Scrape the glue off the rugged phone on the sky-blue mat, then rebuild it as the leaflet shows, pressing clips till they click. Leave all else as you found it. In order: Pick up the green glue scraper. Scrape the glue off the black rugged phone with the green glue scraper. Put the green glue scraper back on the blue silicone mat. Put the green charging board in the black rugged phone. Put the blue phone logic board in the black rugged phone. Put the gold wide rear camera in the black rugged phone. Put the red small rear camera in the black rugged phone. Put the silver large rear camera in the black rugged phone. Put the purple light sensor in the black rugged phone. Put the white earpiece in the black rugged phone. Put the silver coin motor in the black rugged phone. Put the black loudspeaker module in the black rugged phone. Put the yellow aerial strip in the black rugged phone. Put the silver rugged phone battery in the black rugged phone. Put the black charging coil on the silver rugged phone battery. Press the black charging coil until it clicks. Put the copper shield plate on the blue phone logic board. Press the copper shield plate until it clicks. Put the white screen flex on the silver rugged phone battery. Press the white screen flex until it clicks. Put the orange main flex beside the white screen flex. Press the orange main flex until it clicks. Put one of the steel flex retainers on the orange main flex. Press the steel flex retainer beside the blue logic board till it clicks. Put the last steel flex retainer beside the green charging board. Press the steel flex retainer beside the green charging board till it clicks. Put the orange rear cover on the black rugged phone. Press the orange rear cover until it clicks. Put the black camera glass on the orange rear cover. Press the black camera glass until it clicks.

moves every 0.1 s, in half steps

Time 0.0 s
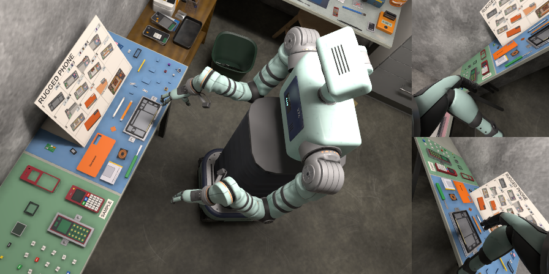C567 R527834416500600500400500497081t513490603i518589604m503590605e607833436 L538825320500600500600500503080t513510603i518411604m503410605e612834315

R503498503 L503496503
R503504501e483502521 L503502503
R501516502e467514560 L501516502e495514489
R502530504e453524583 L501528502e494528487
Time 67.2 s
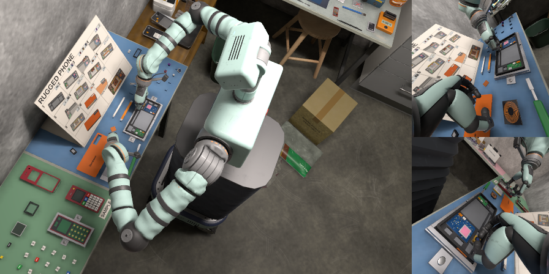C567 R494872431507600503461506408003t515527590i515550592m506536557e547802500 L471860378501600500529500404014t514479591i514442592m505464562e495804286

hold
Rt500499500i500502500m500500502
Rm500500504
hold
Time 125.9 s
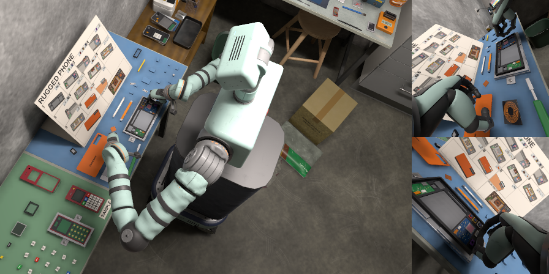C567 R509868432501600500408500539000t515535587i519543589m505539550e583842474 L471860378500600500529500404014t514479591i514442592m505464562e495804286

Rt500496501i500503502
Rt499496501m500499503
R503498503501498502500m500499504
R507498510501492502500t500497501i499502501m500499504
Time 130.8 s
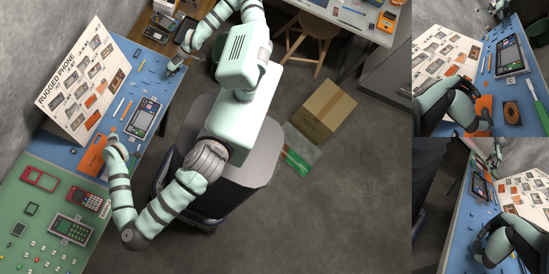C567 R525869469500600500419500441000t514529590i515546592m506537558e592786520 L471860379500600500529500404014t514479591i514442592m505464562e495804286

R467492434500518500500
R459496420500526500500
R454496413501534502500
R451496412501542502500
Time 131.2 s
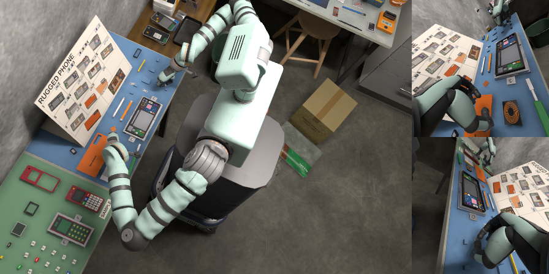C567 R517869455501600500411501455000t514529590i515546592m506537558e586804513 L471860379500600500529500404014t514479591i514442592m505464562e495804286

R452498410501546502500
R452498410501552502500
R452496410501556502500e443604383
R452496410501554502500
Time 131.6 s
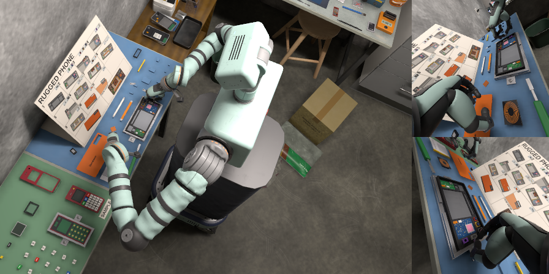C567 R505869433500600500400500495000t514529590i515546592m506537558e574828493 L471860378500600500529500404014t514479591i514442592m505464562e495804286

R452498410501548502500
R454498409500540500500
R457498410500534500500e453530370
R458500418501528502500e454510389
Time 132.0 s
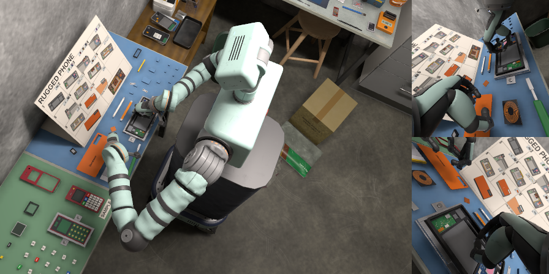C567 R495869416501600500403501524000t514529590i515546592m506537558e563841463 L471860378500600500529500404014t514479591i514442592m505464562e495804286

R464504431501522502500e461500410
R477508451501514502500
R487510471501506502500
R494506487500502500500
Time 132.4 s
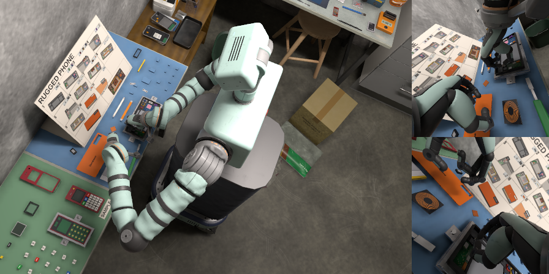C567 R487870403500600501408500539000t514529590i515546592m506537558e557840449 L471860378501600500529500404014t514479591i514442592m505464562e495804286

R500500496
hold
hold
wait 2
R502498504
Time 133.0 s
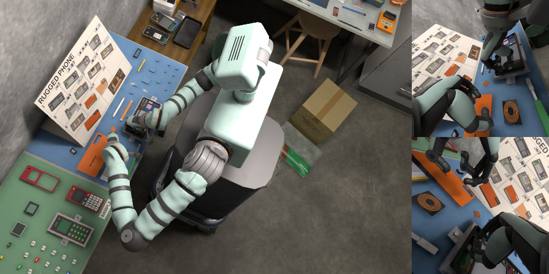C567 R487871402501600501408500539000t514529590i515546592m506537558e557840448 L471860378501600500529500404014t514479591i514442592m505464562e495804286

hold
R503496503
hold
hold
hold
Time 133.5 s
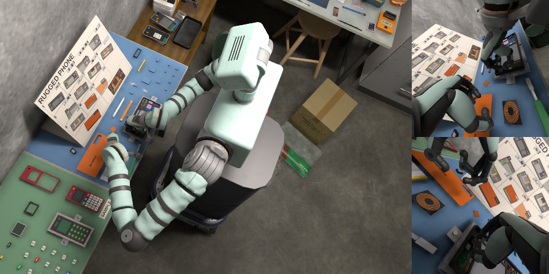C567 R487871402501600501408500539000t514529590i515546592m506537558e557840449 L471860378501600500529500404014t514479591i514442592m505464562e495804286

R503500501492500508500
R503502503484500513500
R503504503487500510500
R502504504
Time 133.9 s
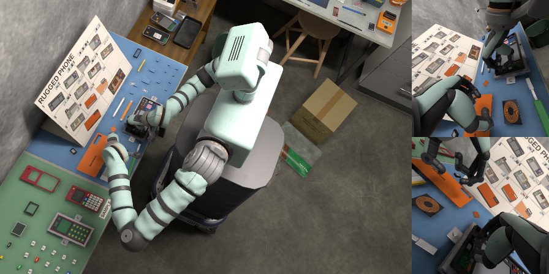C567 R487872402494600493408497539000t514529590i515546592m506537558e559841453 L471860378501600500529500404014t514479591i514442592m505464562e495804286

R503502501499500503500
R502498499
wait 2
Rt501502499i500498499
Rt500501500i500499500
Rt500499500i500501500
Rt500498500i500502500
Rt500497500i500503500
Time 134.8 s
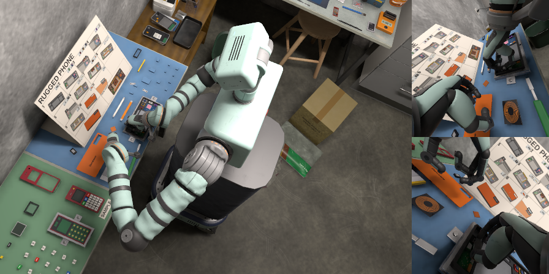C567 R487872402493600493408496539002t514528590i515547592m506537558e559841454 L471860378501600500529500404014t514479591i514442592m505464562e495804286

Ri499505500m500500502
Rt500499500
Ri499504500
Rt500501500
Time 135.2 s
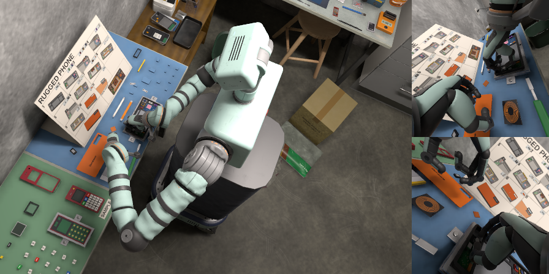C567 R487872402493599493408496539005t514526590i515551592m506537559e559841454 L471860378501600500529500404014t514479591i514442592m505464562e495804286

hold
R503496501
R503490501
R503484501502500499500m500500501
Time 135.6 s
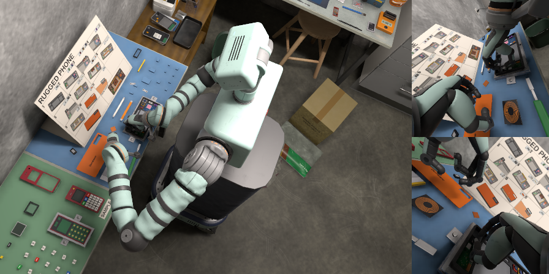C567 R487871402493600493408496539006t514527590i515553592m506537560e559841453 L471860378501600500529500404014t514479591i514442592m505464562e495804286

R502482499506500493500i500499500m500500502
R499486498510500489500
R499496498511500491500m500500502e485494480
R502504499507500495500
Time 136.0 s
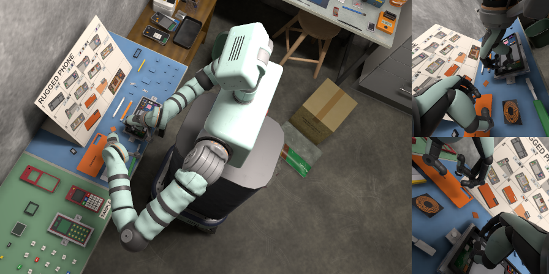C567 R487870402499600499408500539005t514527590i515552592m506537562e557840449 L471860378501600500529500404014t514479591i514442592m505464562e495804286

R503504501
hold
hold
hold
Rt500502500i500497500
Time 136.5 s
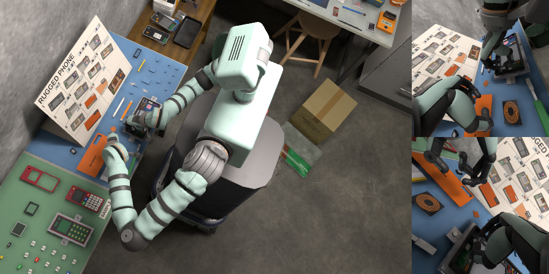C567 R487870402500600500408500539005t514527590i515552592m506537562e557840449 L471860378500600500529500404014t514479591i514442592m505464562e495804286

Rt501504500i501495500
Ri501495500
Rt500503500i501494500
Rt500503500i501495499
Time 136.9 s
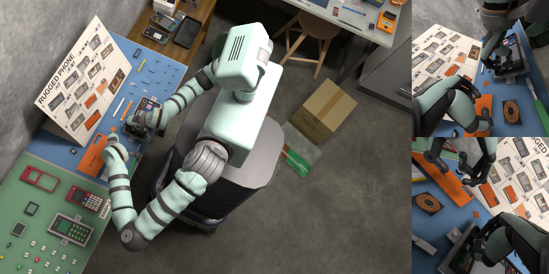C567 R487870402500600500408500539000t515531590i516547592m506537562e557840449 L471860378501600500529500404014t514479591i514442592m505464562e495804286

Ri500495499
Rt500503500
R501500502t500504500
R501502502t500504500i500499500
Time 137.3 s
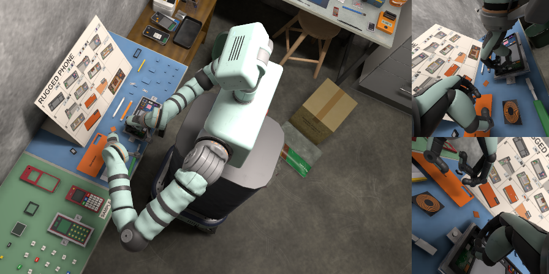C567 R487871402500600500408500539000t515533591i516543592m506537562e557840449 L471860378501600500529500404014t514479591i514442592m505464562e495804286

R503502501t500502498i501497498m500500499
R503502501t500502498m500500497
R503506501
R502508499m500500497
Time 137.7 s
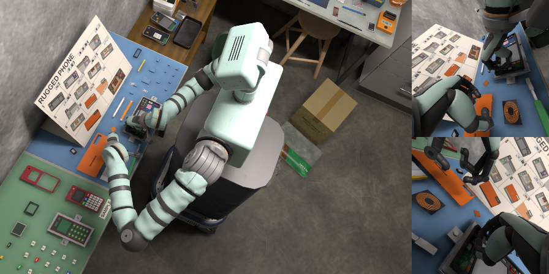C567 R487872402500600500408500539000t515534590i517543591m506537560e557840449 L471860378501600500529500404014t514479591i514442592m505464562e495804286

R502510499t501507496i501493496
R503514501t503517489i503484488m500500498
R501518502t506525480i506478479m500500498
R502520504t506526479i506477478m500500497
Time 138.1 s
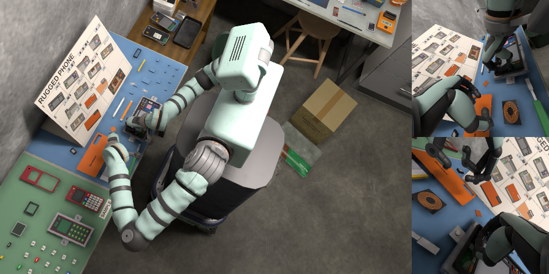C567 R487873402499600500408499539000t514534589i516542590m506537558e557840449 L471860378500600500529500404014t514479591i514442592m505464562e495804286

R502520504
R502518504m500500498
R502510504m500500498
R502502504
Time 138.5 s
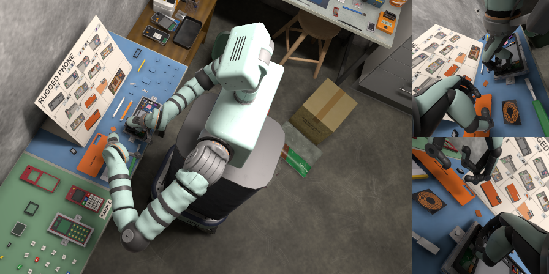C567 R487873402499600500408500539000t514535589i516542590m506537555e557840449 L471860378500600500529500404014t514479591i514442592m505464562e495804286

R502492504502502499500m500501498
R502484504
R503486501500500500500t506524480i506478479
R504492500t505521484i505481483
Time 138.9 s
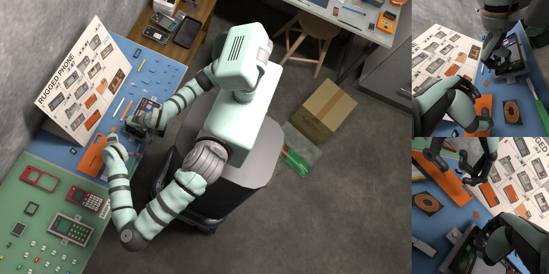C567 R486871402500600500408500540000t514535590i516542591m506538553e557840448 L470860378501600500529500404014t514479591i514442592m505464562e495804286

Rt504519486i504482485m500500501
Ri504483486
Rm500499502
Rt504520485i504482484
Rt505520484i505482484
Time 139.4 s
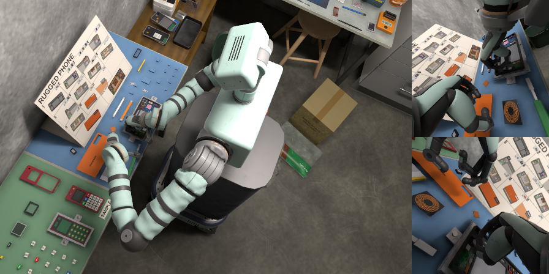C567 R487871402500600500408500540000t514535590i516542591m506537555e557840448 L471860378501600500529500404014t514479591i514442592m505464562e495804286

Rt504517486i504484486m500500498
Rt503514489i503487489
Rt503512490i503489490m500500498
Rt502509492i503492492m500500498
R503494501t501506495i501495495m500500498 L498498501500498500500t500501500i500499500
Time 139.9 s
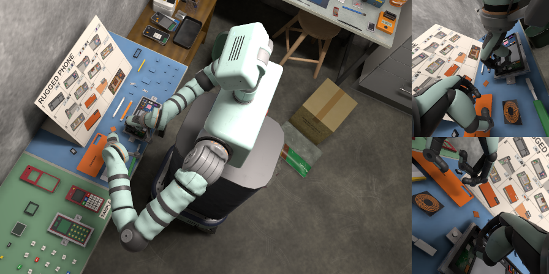C567 R487871402500600500408500540000t514535589i516542590m506537552e557840448 L470860378501600500529500404014t514479591i514442592m505464562e495804286

R503488501t501501498i501500499m500501498e494496502 L489496496500490500500e515520500
R505476507500498500500t500499500i500501501m500501500 L474496491500478500500e532546504
R509460520500494500500t500499500m500500503 L453498483501460502500e548570514
R515454539500488500500i500501500m500499504 L433500477499448503500e553582527
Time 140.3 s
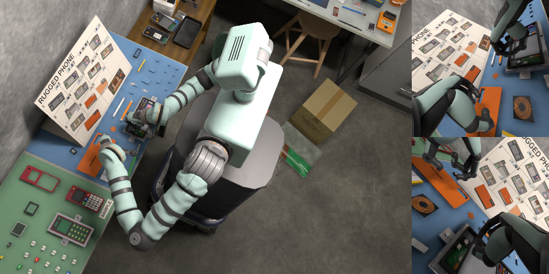C567 R487866404500600500407500538000t514533589i517544591m506538552e558840450 L464860376501600500545500411015t514480591i514441592m505464562e501813287

R521460565500478500500t501502498i501498498m500499504 L418502472499444503500e543578540
R527472587500470500500t503513491i503488490m500500503 L408510474499450503500e527566553
R531486598500460500500t505522482i505481481 L404524485499466503500e503548558
R533496601500452500500i505481482m500500498 L408532498499482503500
